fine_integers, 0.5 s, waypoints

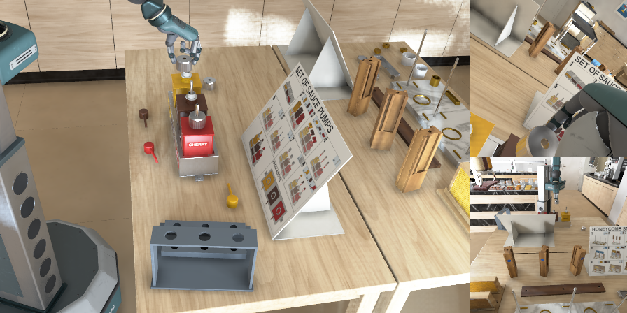R 260 -468 1062, 7 2 -100, 27 -96 0, 25, tips 15 20 124, 15 74 125, 7 45 63. Base. Camera -873 -885 1723, 75 16 -64, 27 -96 7
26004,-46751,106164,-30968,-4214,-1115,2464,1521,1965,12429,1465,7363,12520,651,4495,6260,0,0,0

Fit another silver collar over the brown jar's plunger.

24239,-49615,104969,-31143,-3551,-1050,909,1623,3325,12119,1630,6013,12247,651,4497,6251,9,0,5
